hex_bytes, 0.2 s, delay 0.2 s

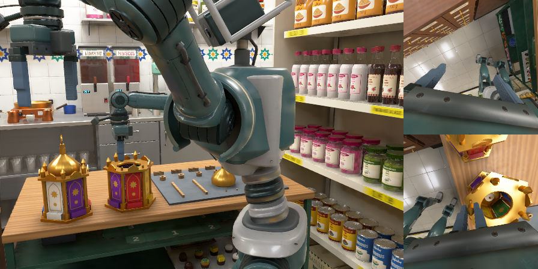R -299 326 1288, 0 100 0, -33 0 94, 16. L -276 54 658, 0 100 0, 31 0 95, 110. Base. Camera 538, 0 19 98, 100 1 0

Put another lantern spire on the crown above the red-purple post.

8007FE868800800800FFF800800800800800800000800800800
